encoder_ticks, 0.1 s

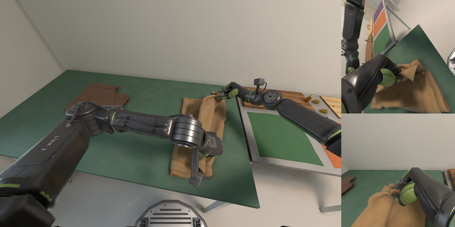R joints 57 59 -65 83 120 -22 13, 607 -237 886, 16 82 -55, 99 -11 12, 2, tips 16 26 124, 23 43 123, 6 43 124, -10 43 56, -22 41 51. L joints 74 8 -87 117 53 -72 17, 313 -124 846, 24 10 -96, -4 99 10, 0, tips 15 -39 125, 22 -51 126, 2 -48 126, -13 -47 122, -28 -49 109. Torso joints 343. Base. Head 0 48. Camera 101 -2 1309, 67 0 -75, 0 -100 0
2694,2717,1303,2998,3408,1792,2192,2,16,26,124,23,43,123,6,43,124,-10,43,56,-22,41,51,2887,2140,1059,3384,2651,1226,2240,0,15,-39,125,22,-51,126,2,-48,126,-13,-47,122,-28,-49,109,343,0,0,2048,2047,2595

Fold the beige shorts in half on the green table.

2661,2709,1339,2982,3445,1782,2147,0,18,56,113,19,32,118,4,33,117,-11,43,56,-21,41,51,2889,2127,1054,3376,2650,1215,2245,0,19,-74,108,19,-31,117,5,-38,120,-13,-48,122,-28,-50,109,343,0,0,2048,2048,2595
